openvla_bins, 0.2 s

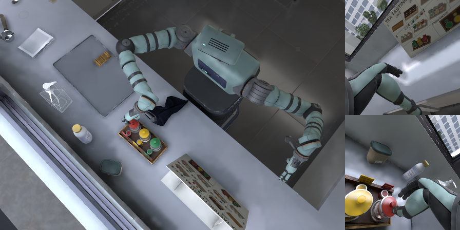R -199 31 1423, -2 34 94, -96 27 -12, 27, tips 12 20 105, 17 57 105, 3 62 105. L 525 254 1337, -2 33 94, 40 -86 32, 81, tips 13 10 103, 18 -89 104, 3 -89 105. Base. Camera 1479, 2 -34 -94

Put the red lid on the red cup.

119 103 128 128 128 128 96 129 128 128 128 128 128 128 127 128 128 128 128 128 128 128 255 128 128 128 128 128 128 128 128 128 128 128 128
